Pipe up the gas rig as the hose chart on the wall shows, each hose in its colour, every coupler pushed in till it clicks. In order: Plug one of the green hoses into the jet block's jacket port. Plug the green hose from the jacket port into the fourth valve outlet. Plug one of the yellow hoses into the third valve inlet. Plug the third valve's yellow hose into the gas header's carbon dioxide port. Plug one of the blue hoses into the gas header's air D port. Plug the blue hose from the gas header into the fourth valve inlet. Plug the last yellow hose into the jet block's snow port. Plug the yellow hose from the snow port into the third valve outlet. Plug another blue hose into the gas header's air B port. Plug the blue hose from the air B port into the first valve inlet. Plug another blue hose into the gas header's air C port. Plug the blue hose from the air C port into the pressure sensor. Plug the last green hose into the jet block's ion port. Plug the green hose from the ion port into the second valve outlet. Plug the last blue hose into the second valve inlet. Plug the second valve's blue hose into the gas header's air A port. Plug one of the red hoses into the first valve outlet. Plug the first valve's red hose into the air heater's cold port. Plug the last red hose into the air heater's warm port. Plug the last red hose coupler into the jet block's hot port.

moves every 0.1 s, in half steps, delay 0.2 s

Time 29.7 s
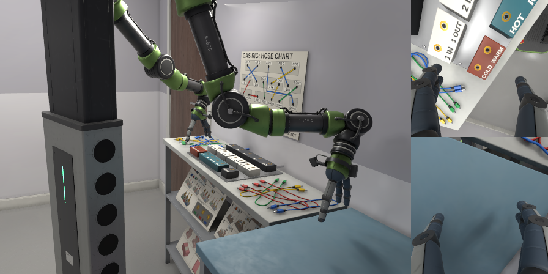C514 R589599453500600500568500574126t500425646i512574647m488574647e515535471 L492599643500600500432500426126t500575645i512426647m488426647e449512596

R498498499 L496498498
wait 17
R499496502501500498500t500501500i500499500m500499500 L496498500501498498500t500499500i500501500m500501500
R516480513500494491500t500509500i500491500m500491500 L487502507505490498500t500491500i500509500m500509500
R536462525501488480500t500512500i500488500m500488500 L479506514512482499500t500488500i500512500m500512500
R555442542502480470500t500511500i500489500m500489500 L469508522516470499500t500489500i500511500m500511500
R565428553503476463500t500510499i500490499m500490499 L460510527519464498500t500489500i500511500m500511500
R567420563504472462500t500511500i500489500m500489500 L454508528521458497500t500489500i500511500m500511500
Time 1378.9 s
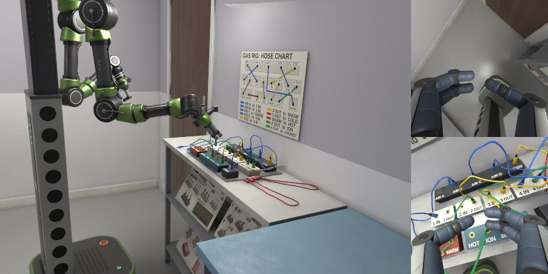C514 R515588607563573525522515403016t500483629i512516631m488516631e398557584 L372570740491594533587524457016t500517630i512484631m488484630e323556664

hold
hold
hold
hold
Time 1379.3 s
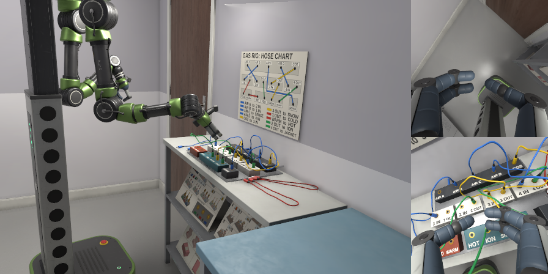C514 R515588607563573525522514403016t500483629i512516631m488516631e398557584 L372570740491594533587524457016t500517630i512484631m488484630e323556664

hold
hold
hold
hold
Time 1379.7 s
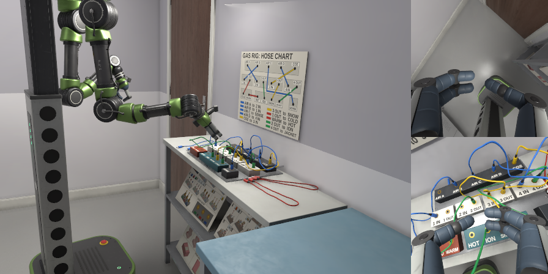C514 R515588607563573525522514403016t500483629i512516631m488516631e398557584 L372570740491594533587524457016t500517630i512484631m488484630e323556664

hold
hold
hold
Rt500496500i500504500m500504500
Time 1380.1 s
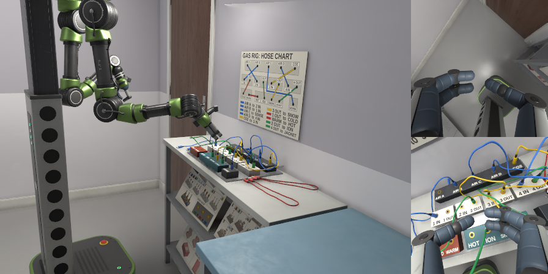C514 R515588607563573525522514403016t500483629i512516631m488516631e398557584 L372570740491594533587524457016t500517630i512484631m488484630e323556664

Rt500487500i500512500m500513500
Rt500483501i500516501m500517501
hold
Rt500493501
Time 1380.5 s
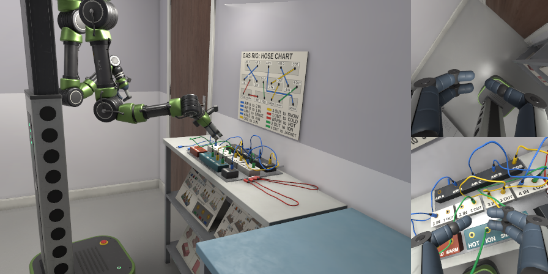C514 R515588607563573525522514403029t500476629i512523631m488522631e398557584 L372570740491594533587524457016t500517630i512484631m488484630e323556664

hold
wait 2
R497498501
R494498512498504499500
R488500528496508500500
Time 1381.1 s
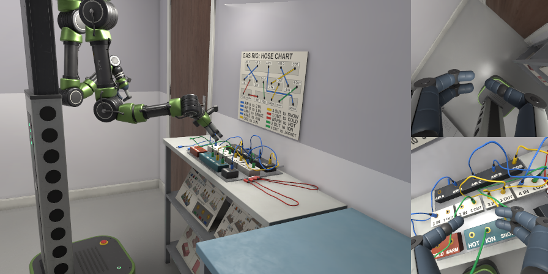C514 R515588607563573525522514403050t500466631i512533632m488533632e398557584 L372570740491594533587524457016t500517630i512484631m488484630e323556664

R483502547493512501500
R480504562492514503500
R479512568492514503500
R483522568492512503500
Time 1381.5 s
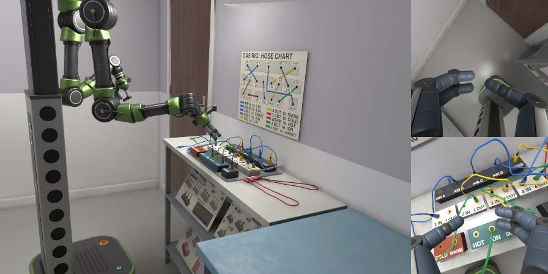C514 R513589613564574519516511402050t500466631i512533632m488533632e394557584 L372570740491594533587524457016t500517630i512484631m488484630e323556664

R494534560494510504500
R505546547495506502500
R519554532497504501500
R530556520
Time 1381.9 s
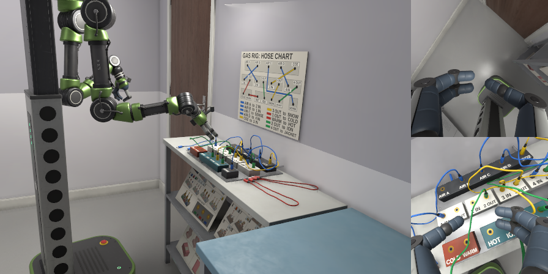C514 R512593623564576512510507401050t500466631i512533632m488533632e393557584 L372570740491594533587524457016t500517630i512484631m488484630e323556664

R538556513
R540554509500500500500
R537546507
R529534504
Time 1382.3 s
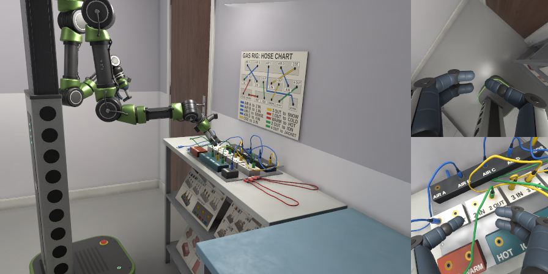C514 R517602626564576511509507401050t500466631i512533632m488533632e397557585 L372570740491594533587524457016t500517630i512484631m488484630e323556664

R515520501
R507508499
hold
R498500499
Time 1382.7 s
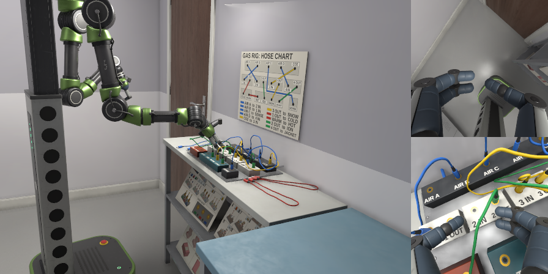C514 R522608627564576511509506401050t500466631i512533632m488533632e403557587 L372570740491594533587524457016t500517630i512484631m488484630e323556664

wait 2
Rt500505499i500495499m500495499
hold
Rm500495499
Rt500506500i500495500m500494500
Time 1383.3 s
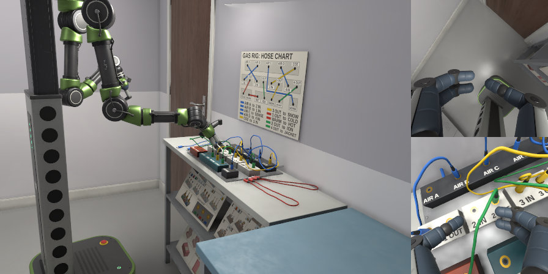C514 R522608627564576511509507401048t500467630i512532631m488533632e404557587 L372570740491594533587524457016t500517630i512484631m488484630e323556664

Rt500505500i500495500m500495500
Rt500505500i500495500m500495500
Rt500505500i500495500m500495500
Rt500505500i500495500m500495500
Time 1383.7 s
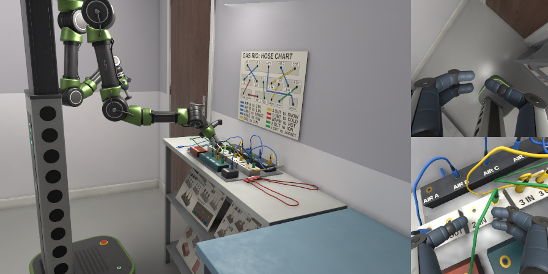C514 R522608627564576511509507401035t500474630i512526631m488526631e404557587 L372570740491594533587524457016t500517630i512484631m488484630e323556664

Rt500505500i500495500m500495500
Rt500505500i500495500m500495500
Rt500505500i500495500m500495500
Rt500505500i500495500m500495500
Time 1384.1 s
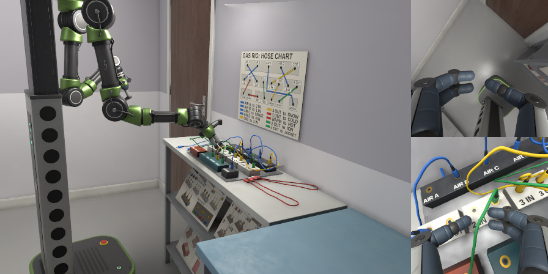C514 R522608627564576511509507401024t500479630i512520631m488520631e404557587 L372570740491594533587524457016t500517630i512484631m488484630e323556664

Rt500505500i500495500m500495500
Rt500505500i500495500m500495500
Rt500505500i500495500m500495500
Rt500505500i500495500m500495500
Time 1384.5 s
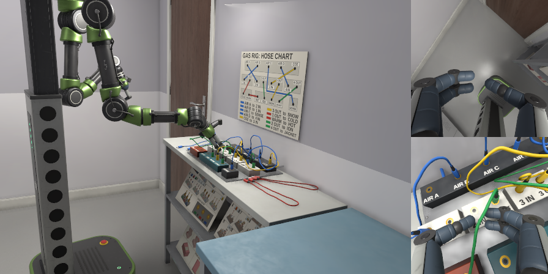C514 R522608627564576511509507401011t500486630i512514631m488514631e404557587 L372570740491594533587524457016t500517630i512484631m488484630e323556664

Rt500505500i500495500m500495500
Rt500505500i500495500m500495500
Rt500501500i500499500m500499500
Rt500503498i500498499m500498499
